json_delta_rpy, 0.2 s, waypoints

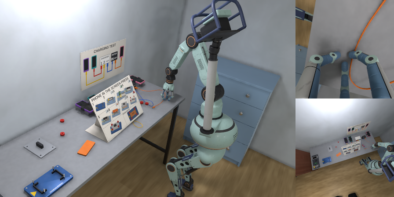R 343 -102 20, 0 0 -100, 99 -11 0, 23, tips 0 -20 146, 17 10 147, -17 10 147. Base. Camera -390 1551 1072, 41 -75 -51, -84 -54 11

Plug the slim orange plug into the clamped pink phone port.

{"arm": {"position": {"x": 0.0, "y": 0.0, "z": 15.0}, "rotation": {"roll": 0.0, "pitch": 0.0, "yaw": 0.3}, "grip": 0.17, "thumb": {"thumb_x": 0.0, "thumb_y": 0.3, "thumb_z": 0.1}, "index": {"index_x": -0.3, "index_y": 0.0, "index_z": 0.2}, "middle": {"middle_x": 0.2, "middle_y": 0.0, "middle_z": 0.1}}}
